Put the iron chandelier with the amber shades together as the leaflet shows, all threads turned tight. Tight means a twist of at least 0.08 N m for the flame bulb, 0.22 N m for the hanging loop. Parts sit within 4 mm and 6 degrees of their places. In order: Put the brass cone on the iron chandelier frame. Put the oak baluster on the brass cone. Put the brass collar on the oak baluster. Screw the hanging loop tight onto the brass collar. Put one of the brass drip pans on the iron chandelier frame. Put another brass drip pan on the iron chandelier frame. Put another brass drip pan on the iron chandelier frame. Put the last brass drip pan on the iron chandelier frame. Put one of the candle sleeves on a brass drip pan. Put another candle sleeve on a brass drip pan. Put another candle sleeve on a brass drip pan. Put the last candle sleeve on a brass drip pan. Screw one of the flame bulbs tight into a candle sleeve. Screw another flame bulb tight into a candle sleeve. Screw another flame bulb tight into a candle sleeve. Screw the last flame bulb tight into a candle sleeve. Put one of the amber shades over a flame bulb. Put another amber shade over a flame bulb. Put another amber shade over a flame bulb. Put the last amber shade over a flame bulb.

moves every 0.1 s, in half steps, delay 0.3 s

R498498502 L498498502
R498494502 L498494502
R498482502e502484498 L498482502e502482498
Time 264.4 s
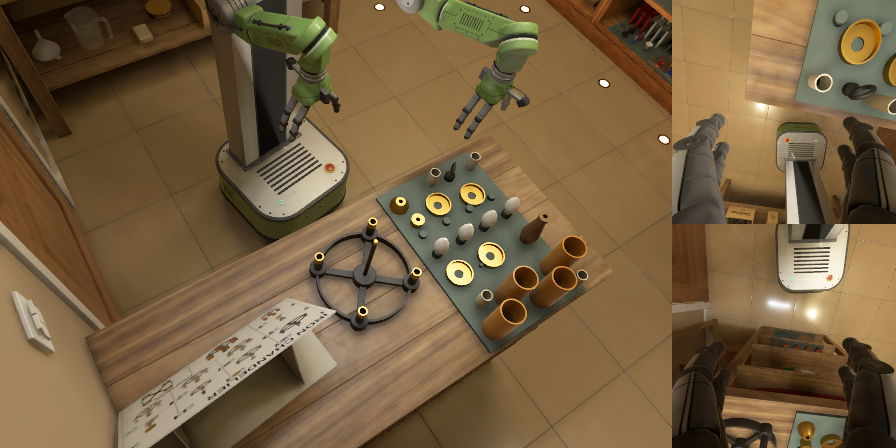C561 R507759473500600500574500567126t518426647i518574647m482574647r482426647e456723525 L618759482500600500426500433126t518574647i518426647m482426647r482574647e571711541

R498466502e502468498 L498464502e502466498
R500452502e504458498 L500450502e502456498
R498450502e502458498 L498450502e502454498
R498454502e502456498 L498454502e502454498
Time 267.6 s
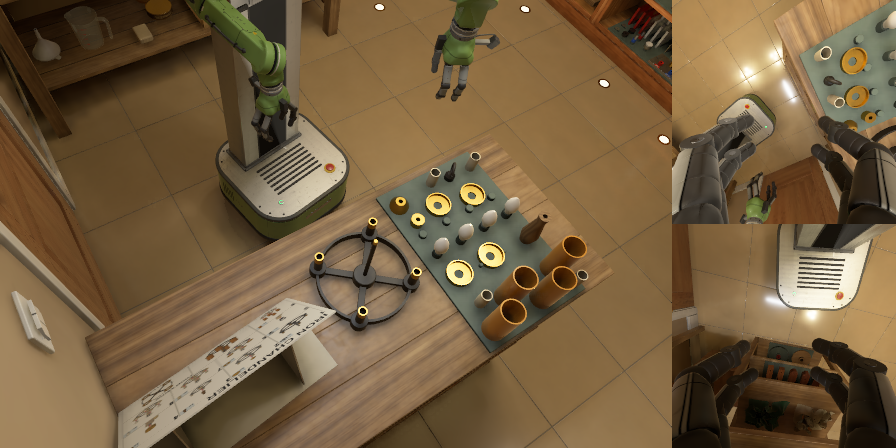C561 R483806501505600496569500572069t518456647i518541647m482541647r482459647e424719552 L585731484500600500508500400069t518544647i518460647m482460647r482540647e553692549

R490568512502500504500 L456508507500462500500t500492499i500508499m500508499r500492499
R492540508 L456508509500462500500t500499500i500494500m500494500r500506500
R496514504 L456510513500464500500
L456510515500464502500
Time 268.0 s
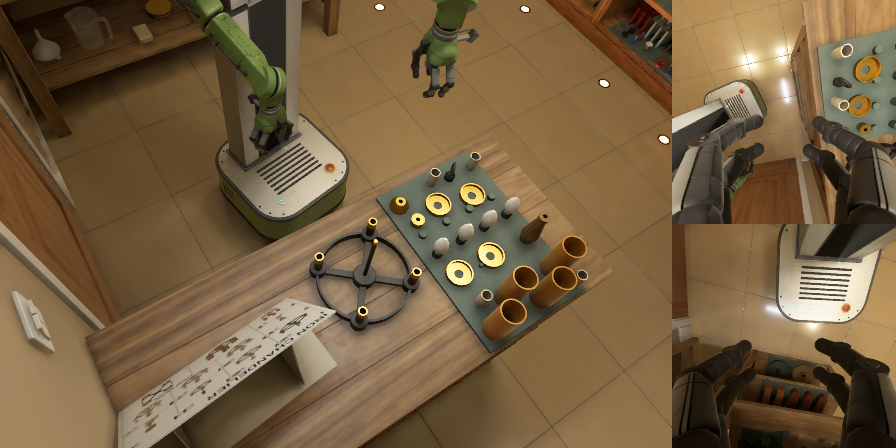C561 R480825504501600499569500573070t518457647i518543647m482543647r482458647e428724548 L577733484500600500532500405054t518539647i518469646m482469646r482531646e549695552

R500498502 L458510517500464502500e483508520
L460510519502462500500
L461510521500462500500
L463512525500464502500
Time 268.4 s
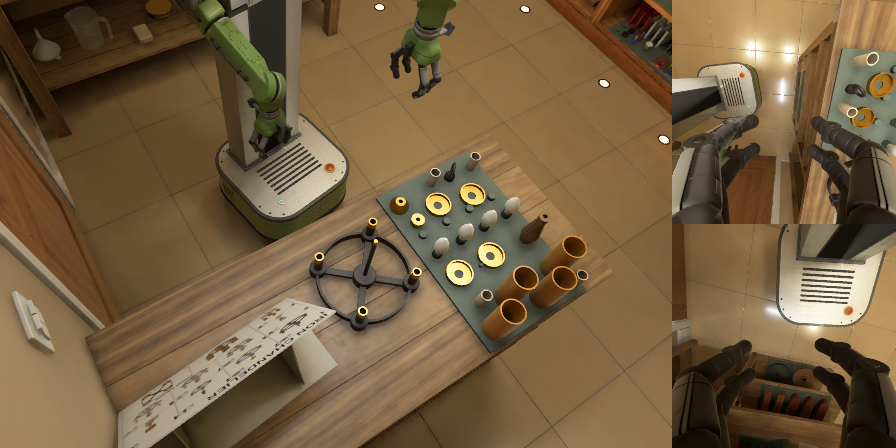C561 R479830505500600500568500573070t518457647i518543647m482543647r482457647e429725546 L567735487500600500560499420058t518537647i518464646m482464646r482536646e545699555

L465510527500464502500
L467512529502462500500
L467514529502464500500
L473520527500472502500e489512530
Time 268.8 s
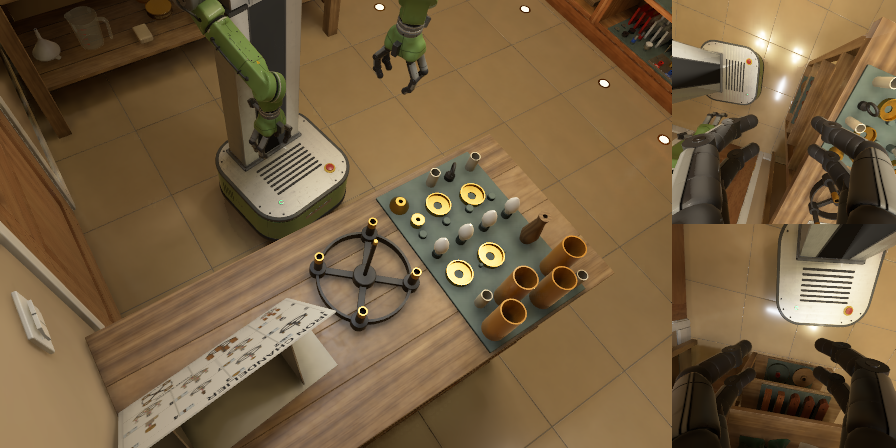C561 R479830505500600500568500573070t518457647i518543647m482543647r482457647e429725546 L558737491500600500580500440058t518538647i518463646m482463646r482537646e541702561

L479528525500486502500e491512532
L488524516500494500500
hold
L500502502
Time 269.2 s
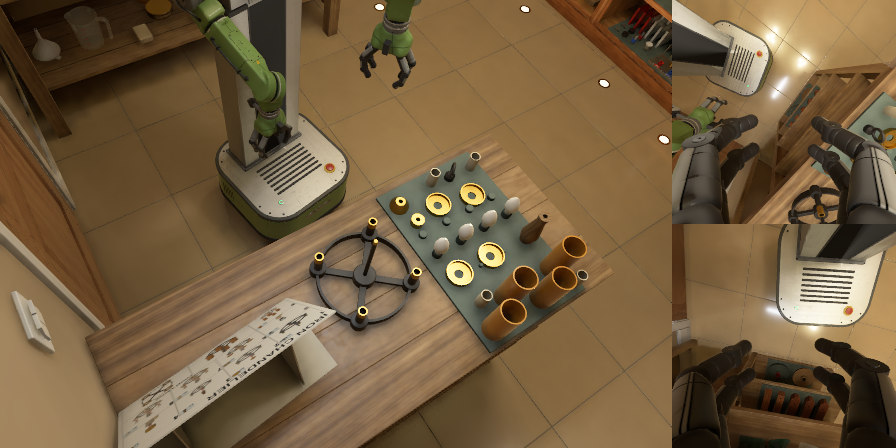C561 R479830505500600500568500573070t518457647i518543647m482543647r482457647e429725546 L552741497500600500592500460058t518538647i518463646m482463646r482537646e538705567

hold
hold
B504499499
B512498495
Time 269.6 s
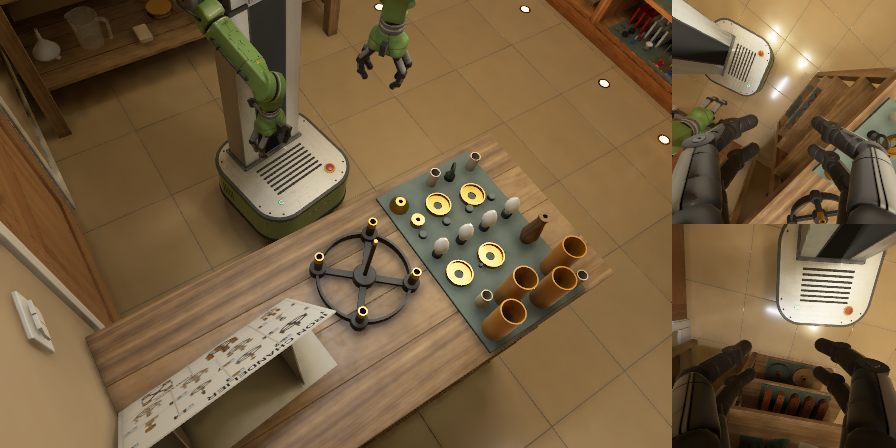C561 R479830505500600500568500573070t518457647i518543647m482543647r482457647e429725546 L551744498500600500592500462058t518538647i518463646m482463646r482537646e537707570

B523495491
B533493487
B542491484
B549489481
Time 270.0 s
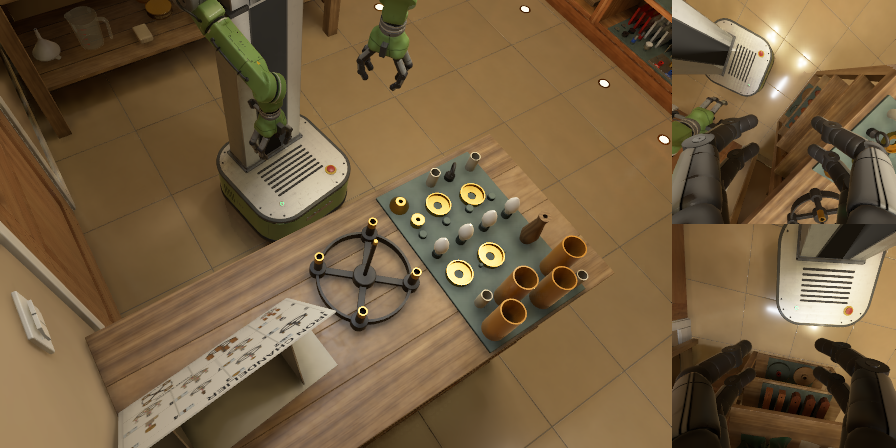C561 R479830503500600499569501572070t518457647i518543647m482543647r482457647e430725544 L551743496501600499592499461058t518538647i518463646m482463646r482537646e539707568

B554487479
B557487477
B557487477
B555488478
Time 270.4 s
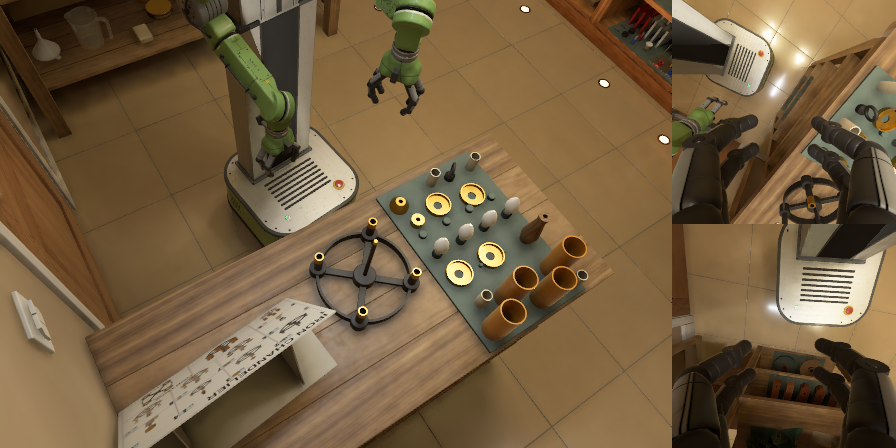C561 R486830485500600499573501569070t518457647i518543647m482543647r482457647e438725531 L558744475500600500590500456058t518538647i518463646m482463646r482537646e547707549

B552489480
B546490482
L498498504500500500500 B539491484
B530493488
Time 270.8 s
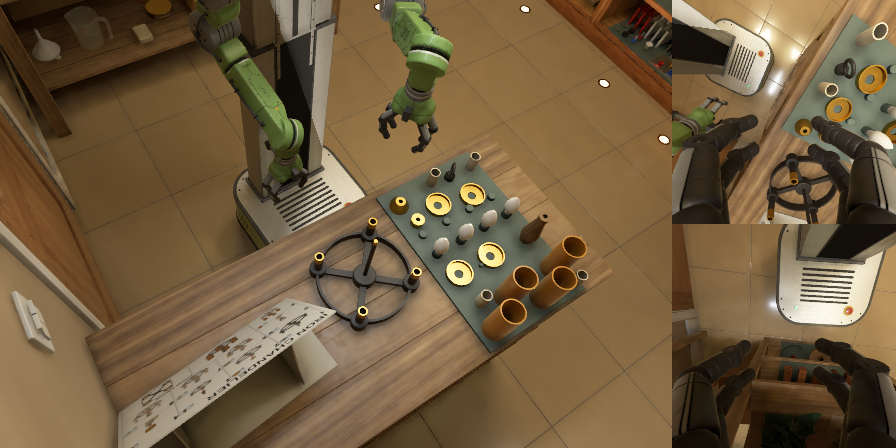C561 R493830463500600500577500564070t518457647i518543647m482543647r482457647e447725513 L563744448500600500587500450058t518538647i518463646m482463646r482537646e558707524

B519496493
B508499497
hold
hold
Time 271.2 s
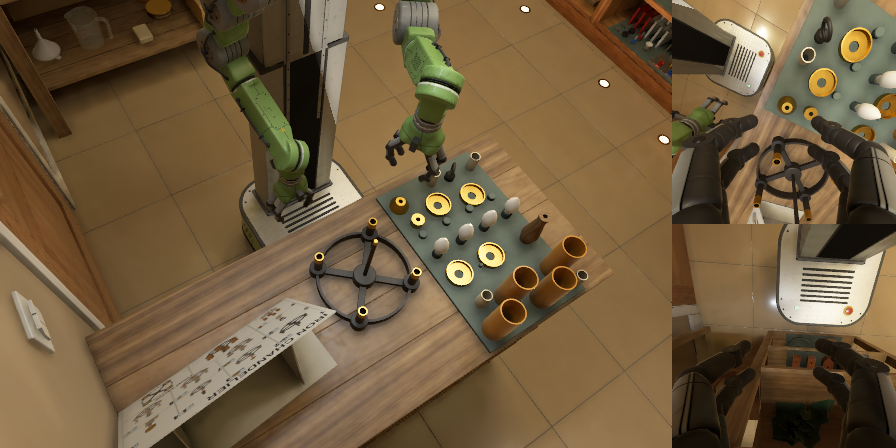C561 R496830450500600500580500561070t518457647i518543647m482543647r482457647e453725499 L566744431500600500585500447058t518538647i518463646m482463646r482537646e564707505

hold
hold
hold
hold
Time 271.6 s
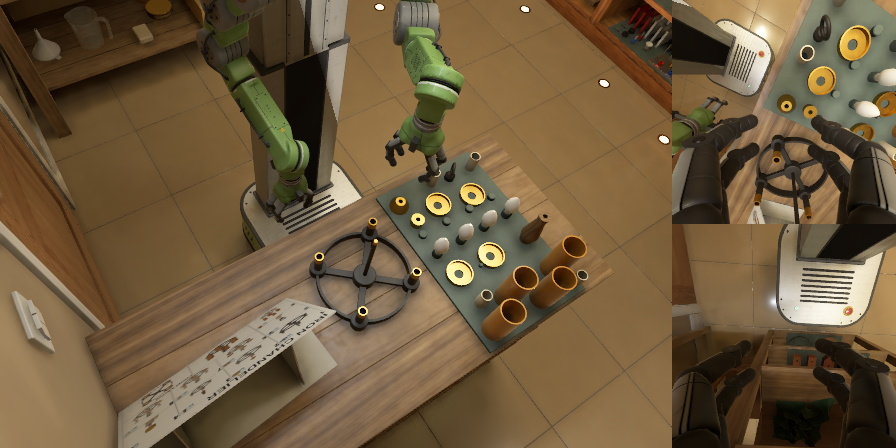C561 R496830449500600499580500560070t518457647i518543647m482543647r482457647e454725498 L566743431500600500584500446058t518538647i518463646m482463646r482537646e565707503

hold
hold
hold
L502508508500486500500t500498500i500502500m500502500r500498500
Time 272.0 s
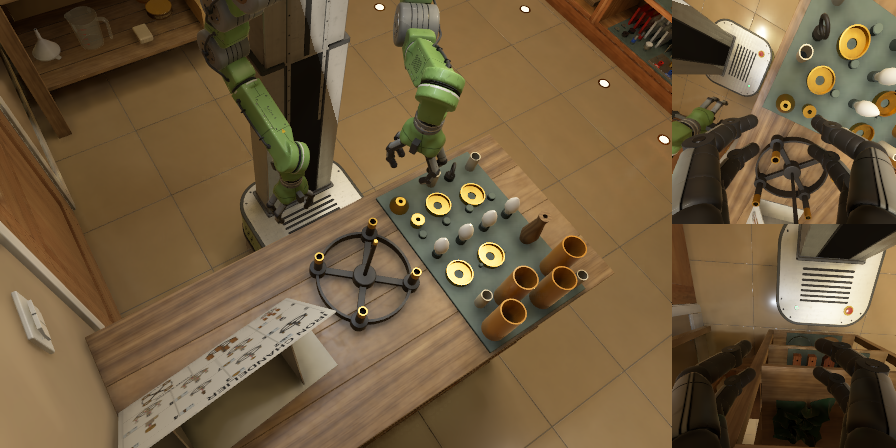C561 R496830448500600500580500560070t518457647i518543647m482543647r482457647e454725498 L566744430500600500584500446058t518538647i518463646m482463646r482537646e565707502

L504518510500472500500t500494499i500508499m500508499r500492499e500510512
L506526512500464500500t500498500i500502500m500502500r500498500e501510520
L506534512500464500500i500499501m500499501r500501501e501516520
Re498502502 L504550512500466500500t500502501e501526520
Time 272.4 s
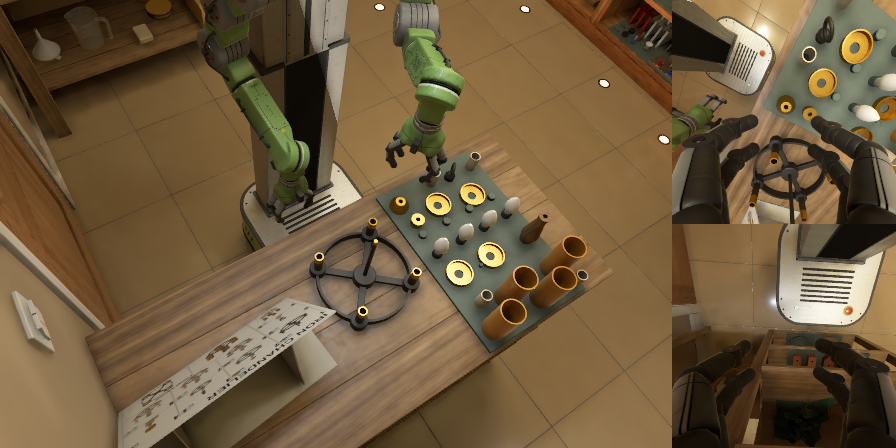C561 R496830449500600499580500560070t518457647i518543647m482543647r482457647e454725498 L566744431500600500586500449058t518537647i518463646m482463646r482537646e565708503

Re500498500 L504566510498470500500e501536520
L502584508498482500500t500501500i500499500m500499500r500501500
L500592504500492500500
L500580502
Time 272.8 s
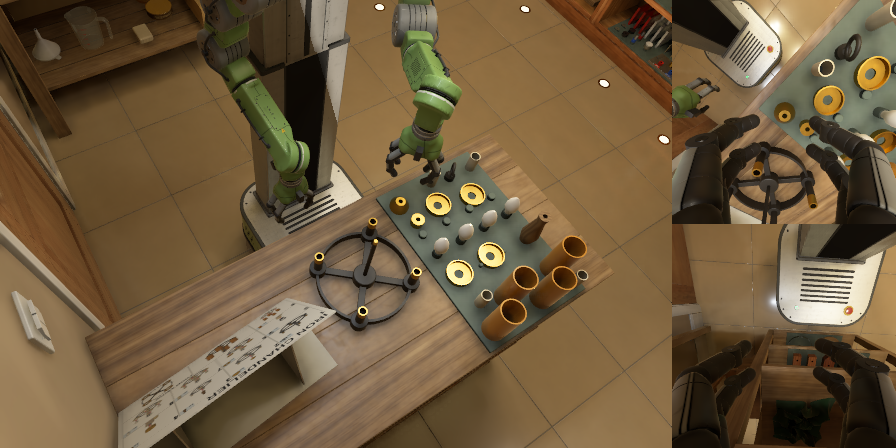C561 R496830449500600499580500560070t518457647i518543647m482543647r482457647e454726498 L567754433500600500597500476055t518535647i518465647m482465647r482535647e565711506

L500558500
L502530500
L500510502
hold
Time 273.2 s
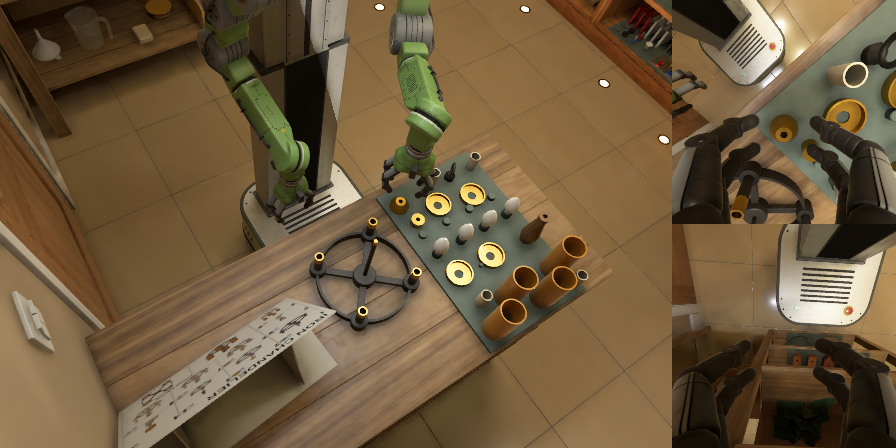C561 R496830449500600500580500560070t518457647i518543647m482543647r482457647e454725498 L567772434500600501598500483056t518536647i518464647m482464647r482536647e565720509

hold
L500520500
L500540498498500502500
L500546498
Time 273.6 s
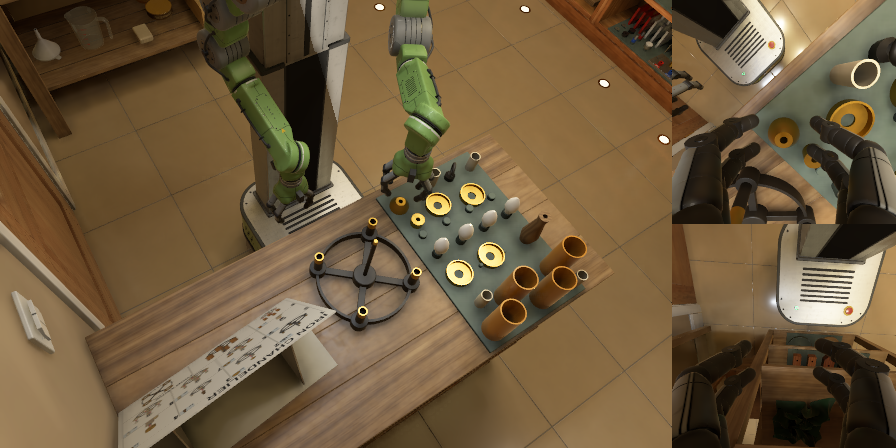C561 R496830449500600500580500560070t518457647i518543647m482543647r482457647e454725498 L567774434500600500598500482056t518536647i518464647m482464647r482536647e565722510

L500542500t500497500i500503500m500503500r500497500
L500526500t500492500i500509500m500509500r500491500
L500510502t500497499i500504499m500504499r500496499
L500504502t500488497i500518496m500518496r500482496
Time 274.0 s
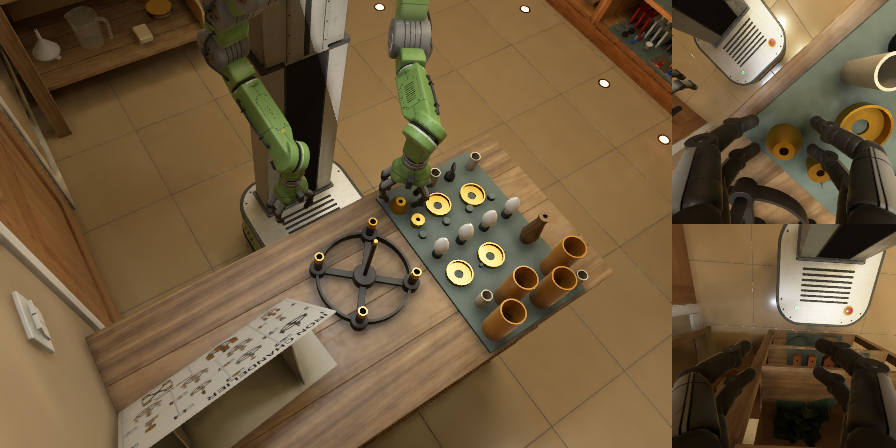C561 R496830449500600500580500560070t518457647i518543647m482543647r482457647e454725498 L567782433499600500598501482056t518536647i518464647m482464647r482536647e565724510

Lt500477492i500532488m500532488r500468488
Lt500471489i500540482m500541481r500458481
Lt500481493i500526488m500539483r500461483
Lt500515507i500479509m500503501r500496501
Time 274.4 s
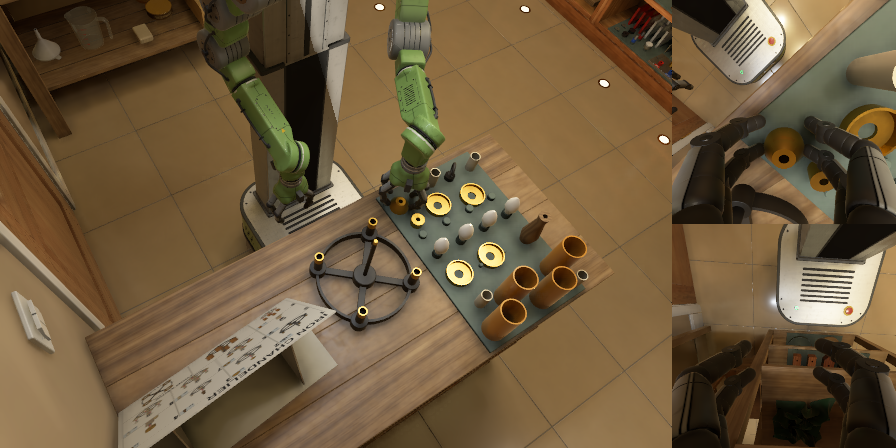C561 R496830449500600500580500560070t518457647i518543647m482543647r482457647e454725498 L567785433500600499598500482033t518526645i518476645m482471646r482529646e565725510

hold
Lm500504501r500495501
Li500490503m500506501r500494501
L500500502m500507500r500493500
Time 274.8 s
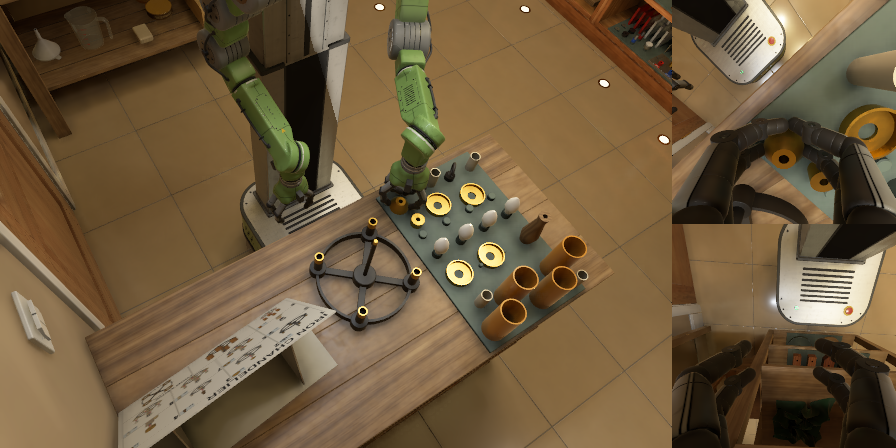C561 R496830449500600500580500560070t518457647i518543647m482543647r482457647e454725498 L567785433500600499598500482008t518515643i518491641m482471646r482529646e565725510

L500482500m500508499r500492499
L498460496r500491499
L494432482m500509498r500490498
L487416470m500510498r500489498
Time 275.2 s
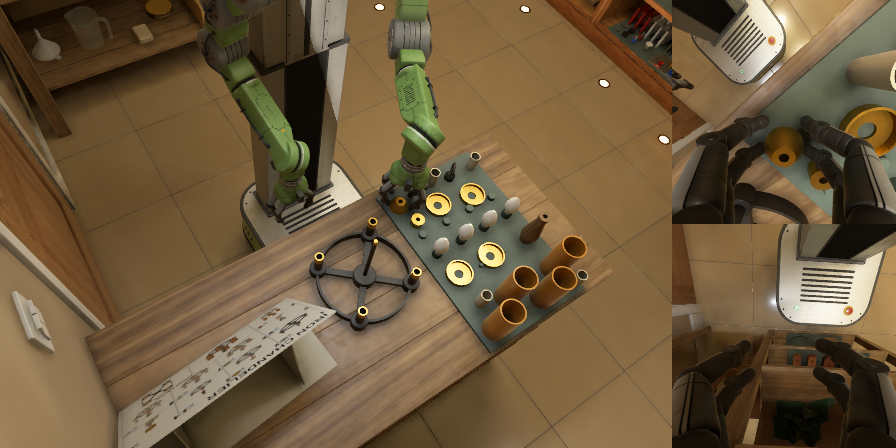C561 R496830449500600500580500560070t518457647i518543647m482543647r482457647e454725498 L567784433499600499598500482033t518525646i518475646m482471648r482530648e565725510

L481408456m500511497
L477410447r500488497
L474416439500498500500m500512497r500487497
L474420437m500513496r500487496
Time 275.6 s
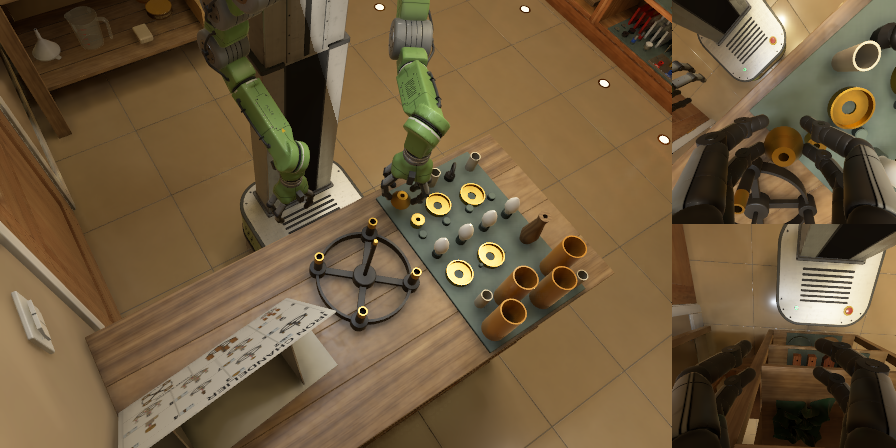C561 R496830449500600500580500560070t518457647i518543647m482543647r482457647e454725498 L566772430500600499598500482033t518525646i518475647m482471648r482529648e565721506

L472422435500498500500r500486496
L470422433500498500500m500514496r500485496
Re500498500 L470426433500498500500m500515496r500485496e486430426
L470428433r500484495e486428428
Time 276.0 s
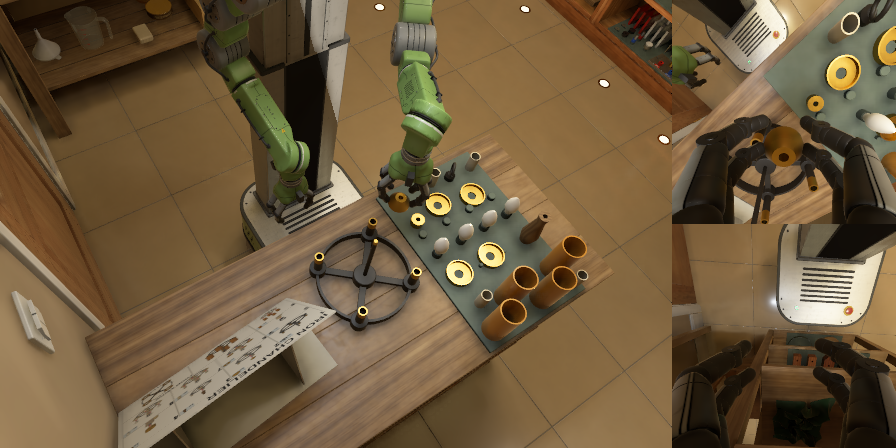C561 R496830449500600500580500560070t518457647i518543647m482543647r482457647e454725498 L560752415500600499599500483033t518525646i518475647m482471648r482529648e564712492

Re502498498 L470430429498498500500m500516495e484432428
L468434427m500517495r500483495
L466440425498498500500m500518495r500483495
L466448421498496500500m500518495r500482495
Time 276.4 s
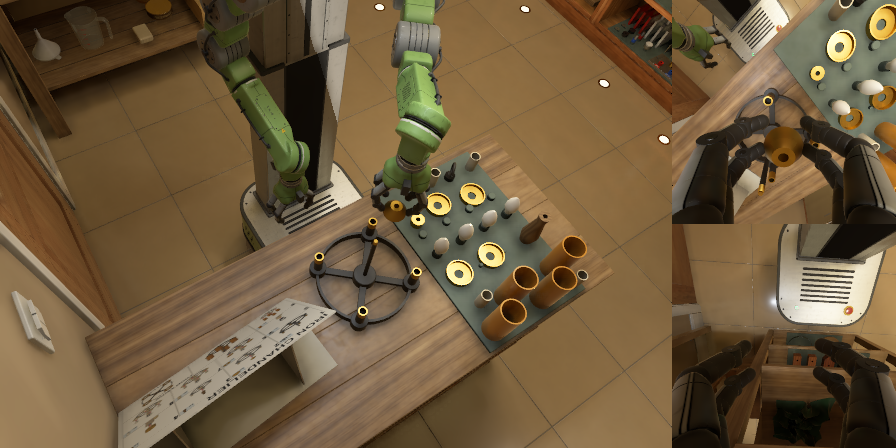C561 R496830448500600500580500560070t518457647i518543647m482543647r482457647e454725497 L553736400500600500599500485033t518525646i518475647m482471647r482528647e561698475

L466480421m500519494r500482494
L468512427496498502500r500481494
L479534455m500520494
L492540482m500521494r500480494
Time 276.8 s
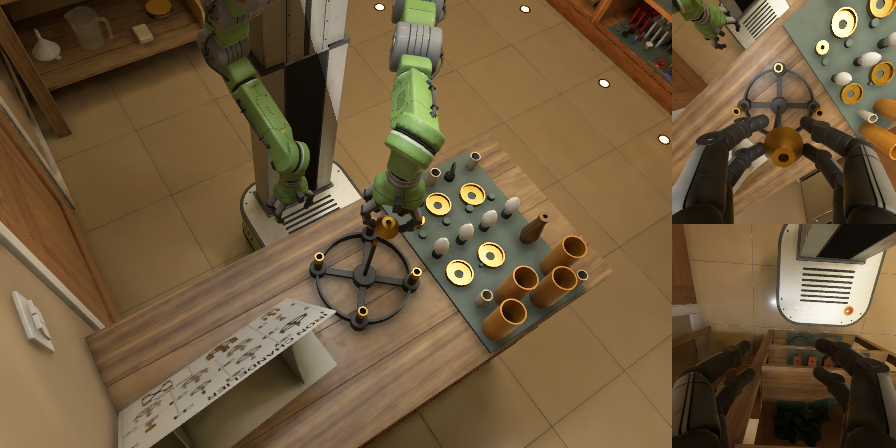C561 R496830448500600500580500560070t518457647i518543647m482543647r482457647e454725498 L546724383501600501599499487033t518525646i518475647m482471647r482528647e557684458

L500528498r500479494
L502510504m500522493r500479493
Lr500478493
Lm500523493
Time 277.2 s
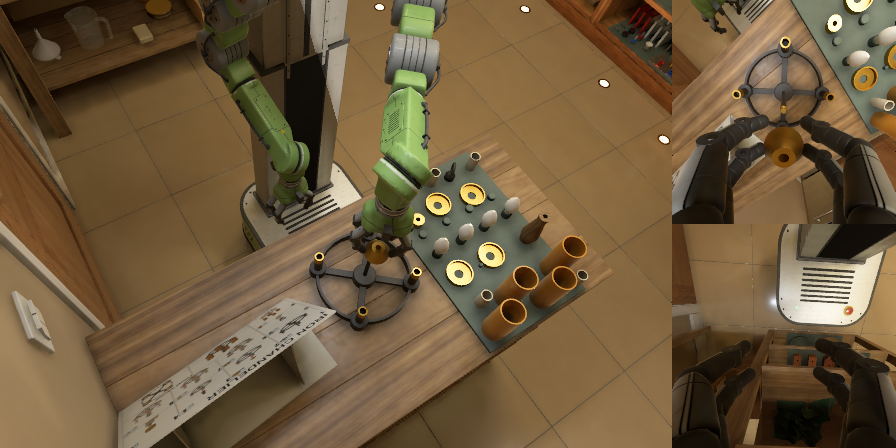C561 R496830448500600500580500560070t518457647i518543647m482543647r482457647e454725497 L542731374500600501599500487034t518525646i518475647m482472647r482528647e554682449

Lr500477493
Lm500524492
Lm500525492r500476492
hold
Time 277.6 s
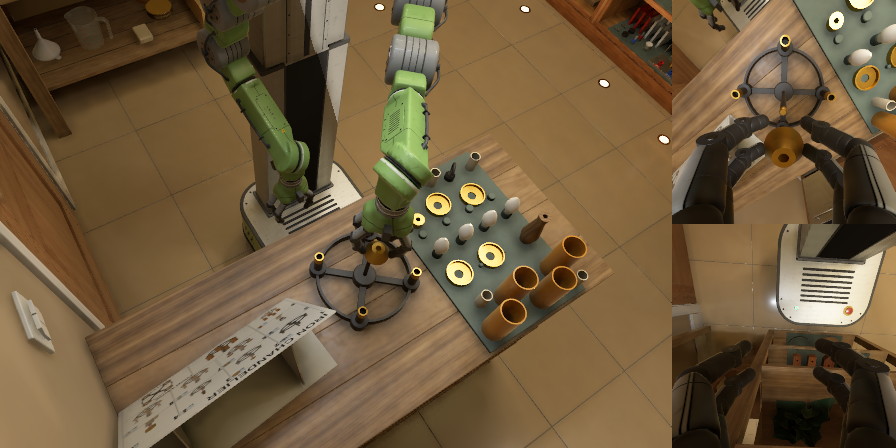C561 R496830449500600500580500560070t518457647i518543647m482543647r482457647e454725498 L542732374500600500599500488034t518525646i518475647m482472647r482528647e554684449

Lm500526492r500475492
hold
Lm500527491r500474491
Lr500473491
L502498516m500528491
L505500538502500500500r500472490
L505508550m500529490
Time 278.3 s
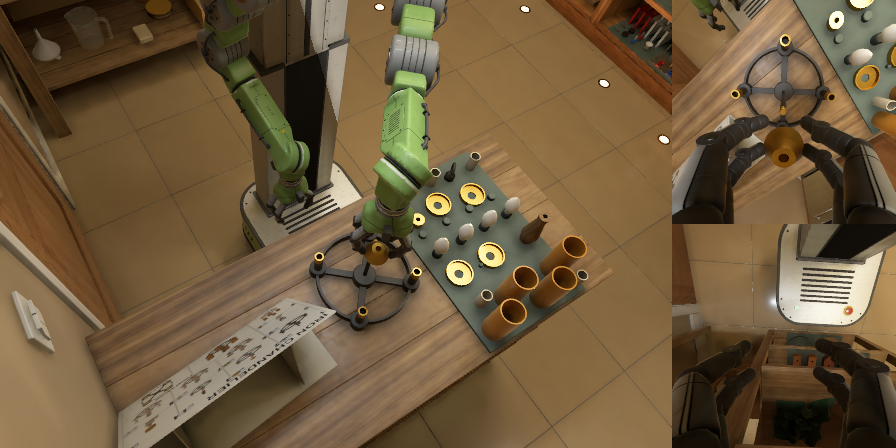C561 R496830449500600500580500560070t518457647i518543647m482543647r482457647e454725498 L542732374500600500599500488034t518525646i518475647m482472647r482528647e554684449

L503516546r500471490
L503514532m500530490
L502506516r500470489
Lm500531489
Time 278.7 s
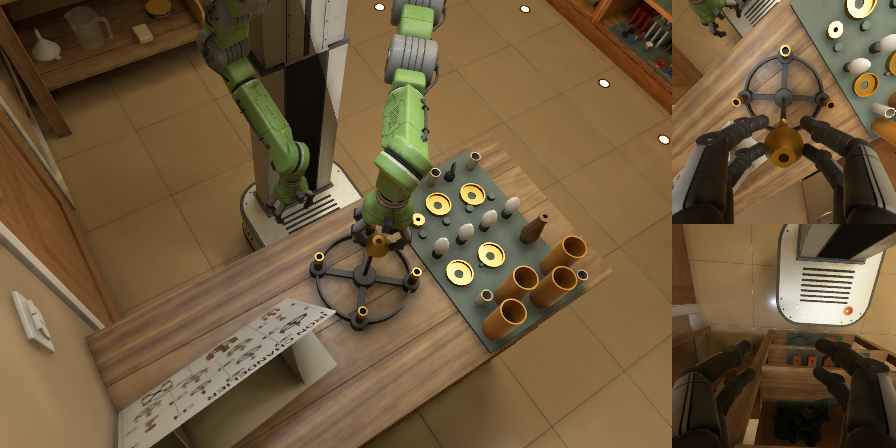C561 R496830448500600500580500560070t518457647i518543647m482543647r482457647e454725498 L543733379500600500599500488034t518525646i518475647m482472647r482528647e555688454

Lr500469489
L500498502m500532489
Lr500468488
L500502504500500498500m500532488
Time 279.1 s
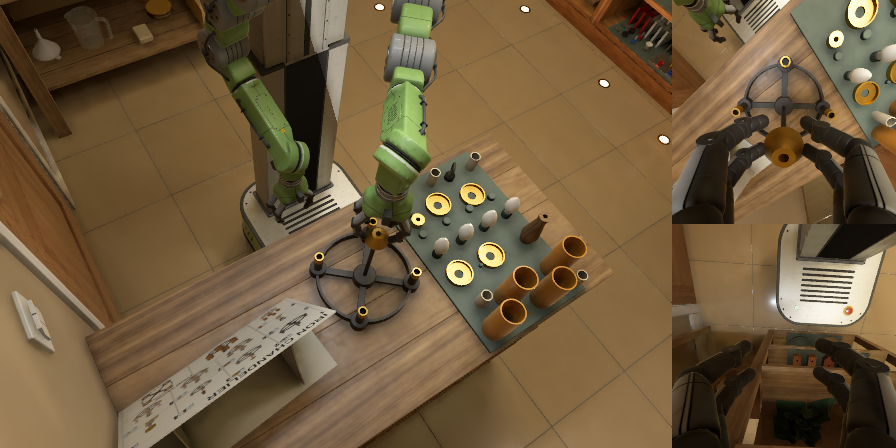C561 R496830449500600500580500560070t518457647i518543647m482543647r482457647e454725498 L543735384500600500599500488034t518525646i518475647m482472647r482528647e555691457

L500506504502500498500m500533488r500467488
L500506502m500533487r500467487
L500506502m500534487r500466487
L502508502
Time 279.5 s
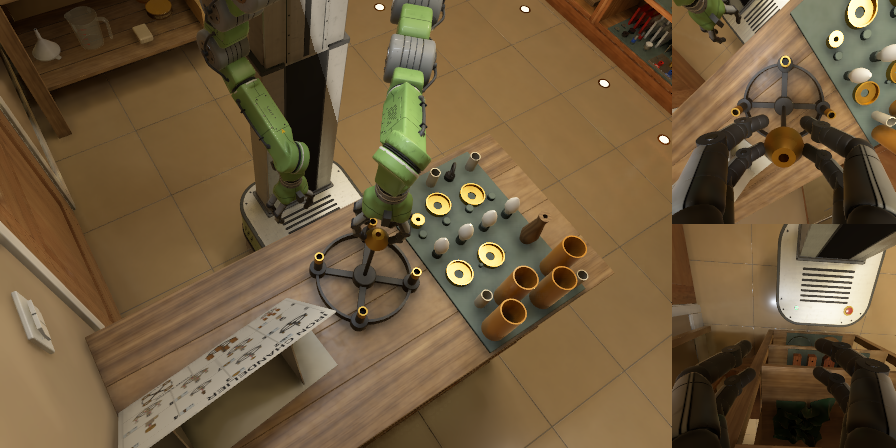C561 R496830448500600500580500560070t518457647i518543647m482543647r482457647e454725498 L543735383500600501599500488034t518525646i518475647m482472647r482528647e555691457

L502506504r500465486
Lm500535486
Lr500464486
Lm500536485
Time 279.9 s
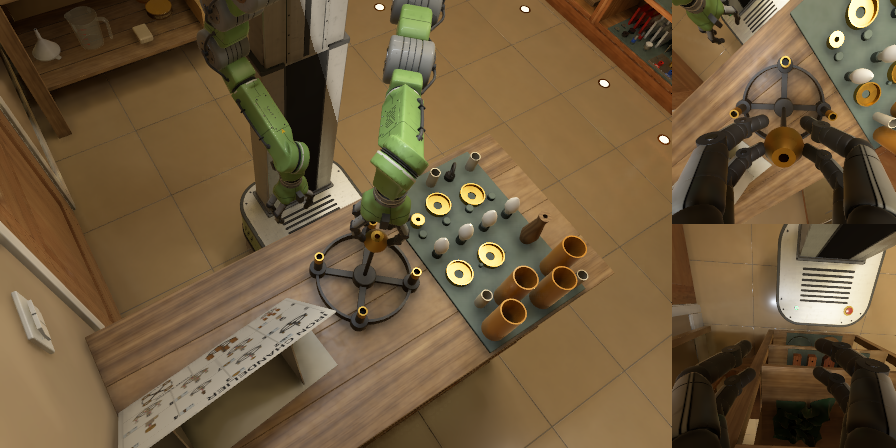C561 R496830448500600500580500560070t518457647i518543647m482543647r482457647e454725498 L543737383501600502599500487034t518525646i518475647m482472647r482528647e555691457

Lr500464485
L500502502r500463485
L500516502498500502500m500537484
L500530504494500502500r500462484
L502536506488500502500
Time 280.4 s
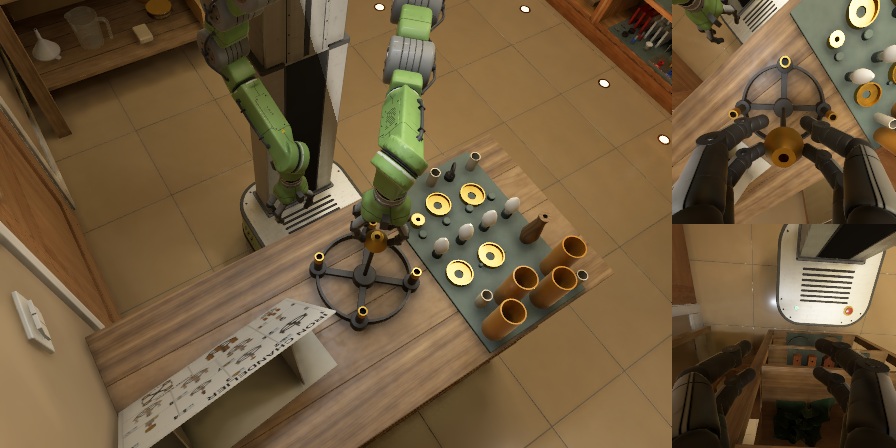C561 R496830449500600500580500560070t518457647i518543647m482543647r482457647e454725498 L543738383501600502599500488034t518525646i518475647m482472647r482528647e555692457

L502534508482500502500m500538483
L502534508480500503500
L500534506480500503500m500539483
L500536506480500505500
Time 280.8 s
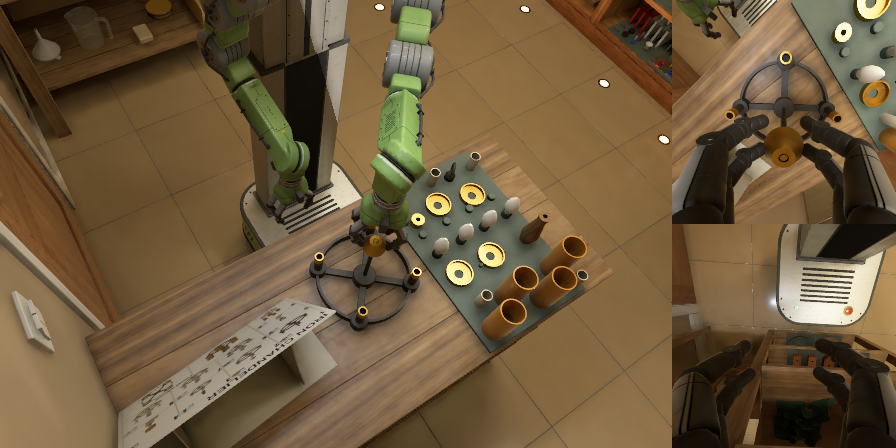C561 R496830448500600500580500560070t518457647i518543647m482543647r482457647e454725498 L543744383500600498599500487034t518525646i518475647m482472647r482528647e555697459

L500536506480500505500
L502534506480500503500r500462483
L502538506482500502500
L500548506488500502500
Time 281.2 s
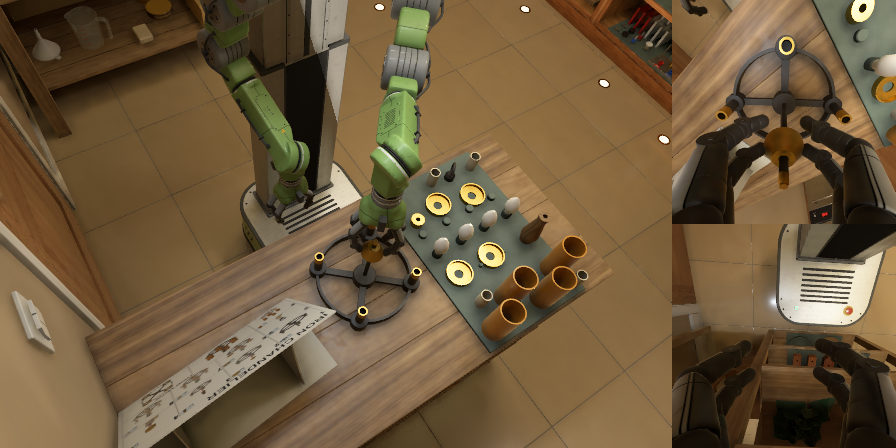C561 R496830449500600500580500560070t518457647i518543647m482543647r482457647e454725498 L543750383498599485599500487034t518525646i518475647m482472647r482528647e557708468

L500558504494500500500r500461483
L502568504
L502570504
L502566504
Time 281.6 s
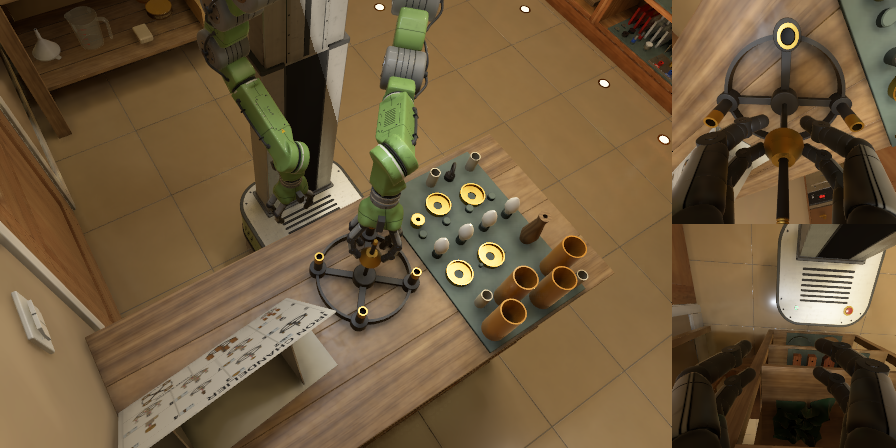C561 R496830449500600500580500560070t518457647i518543647m482543647r482457647e454725498 L543760383496596472599500487034t518525646i518475647m482472647r482528647e558716476

L500556504
L500544504
L502528504
L502514504
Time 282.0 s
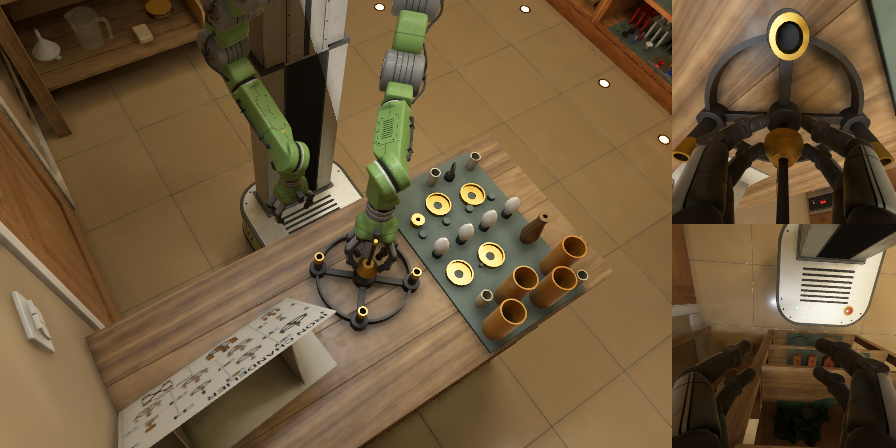C561 R496830448500600500580500560070t518457647i518543647m482543647r482457647e454725498 L543775383496596471599500487034t518525646i518475647m482472647r482528647e558720477

hold
hold
hold
Lt500504500i500496500m500535484r500465484
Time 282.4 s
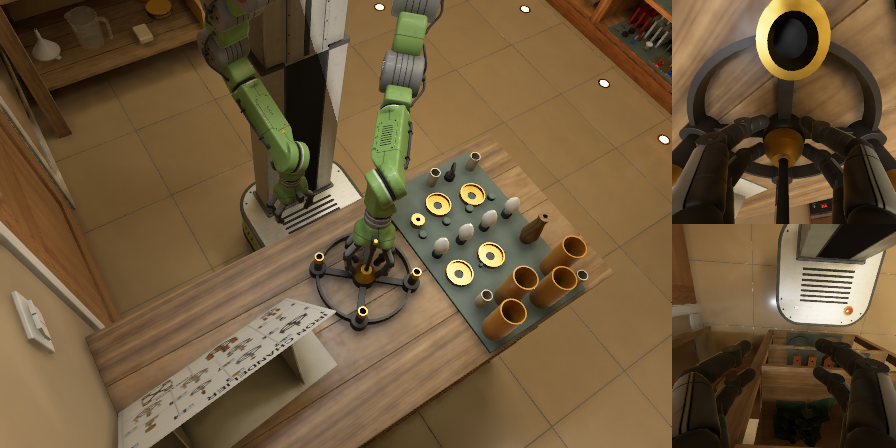C561 R496830448500600500580500560070t518457647i518543647m482543647r482457647e454725498 L543781383496596471599500487034t518525646i518475647m482472647r482528647e558721478

Lt500510500i500490500m500530487r500470487
Lt500512500i500487500m500525489r500475489
Lt500509500m500523490r500477490
Lm500522491r500479491
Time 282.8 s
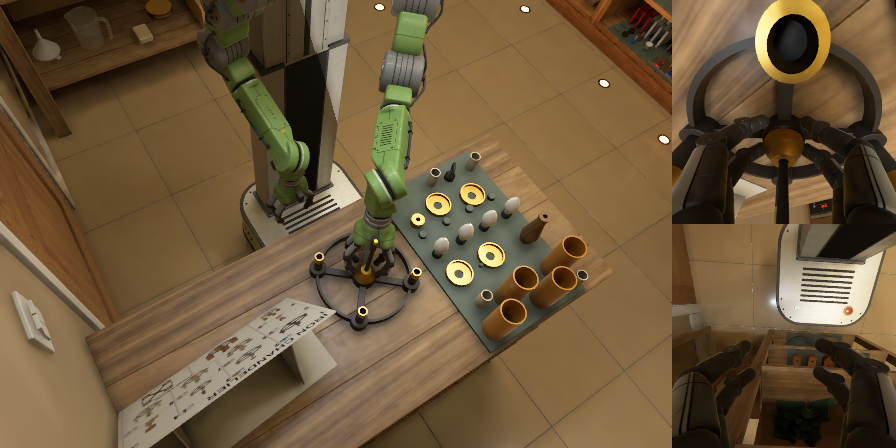C561 R496830449500600500580500560070t518457647i518543647m482543647r482457647e454725498 L543781383496596471599500487035t518526647i518475647m482472647r482528647e558721478

Li500498500m500520492r500480492
Lm500518493r500482493
Lm500517494r500484495
Lm500515495r500485496
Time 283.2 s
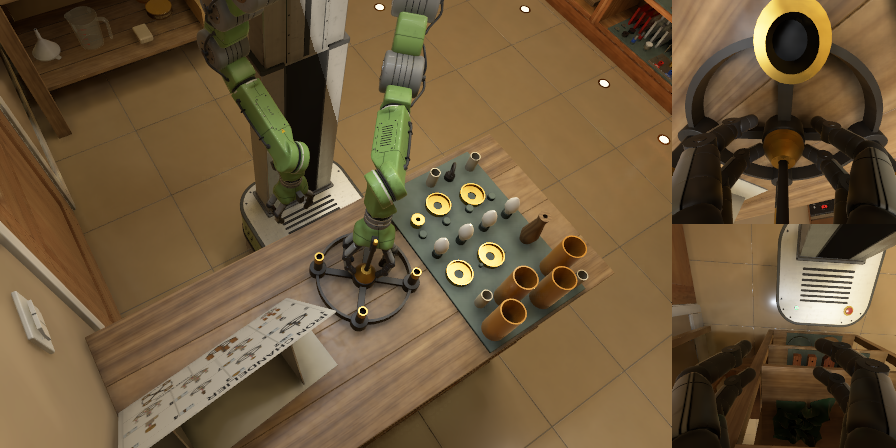C561 R496830448500600500580500560070t518457647i518543647m482543647r482457647e454725498 L543782383496596471599500487059t518538647i518462647m482472645r482528645e558721478

L500496504m500514496r500487497
Lm500512497r500489497
Lm500510498r500490498
Lm500508499r500492499
Lm500507499r500494499
Lm500505499r500495499
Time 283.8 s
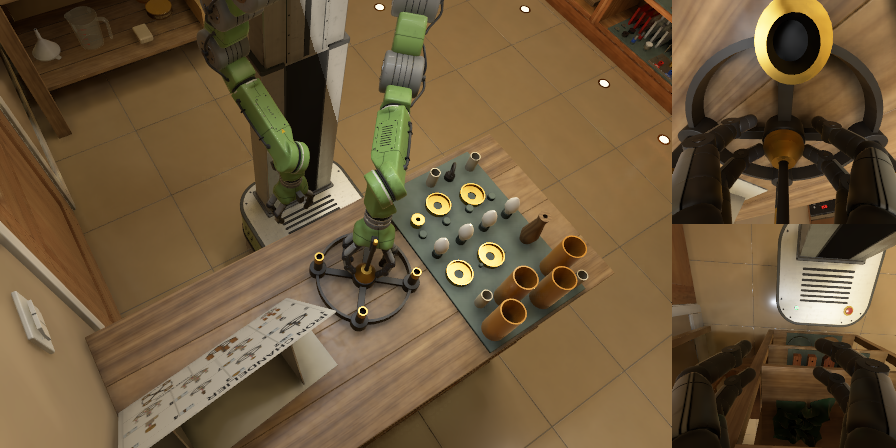C561 R496830448500600500580500560070t518457647i518543647m482543647r482457647e454725498 L543782383496596471599500487059t518538647i518462647m482471645r482529645e558721478

Lm500504500r500497500
Lm500502500r500498500
Lm500501500r500500501
Lm500499500r500501500
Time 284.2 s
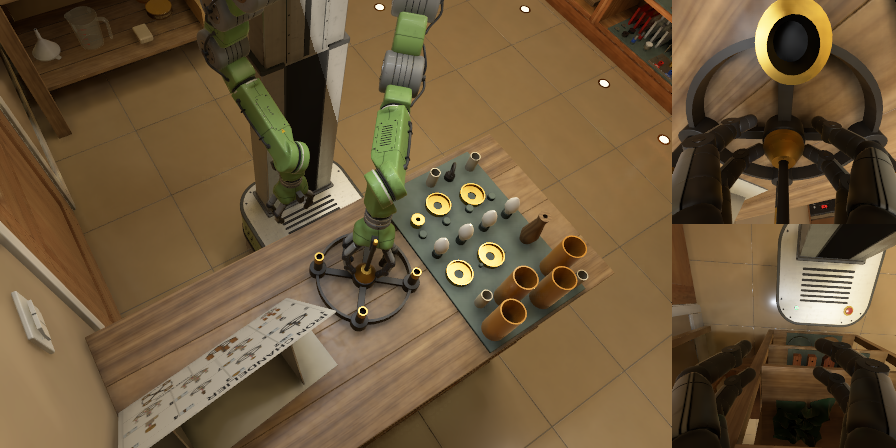C561 R496830448500600500580500560070t518457647i518543647m482543647r482457647e454725498 L543782384496596471599500487059t518538647i518462647m482471645r482529645e558721478

Lm500497501r500502501
Lm500496501r500503500
Lm500494501r500505501
Lm500494500r500506500
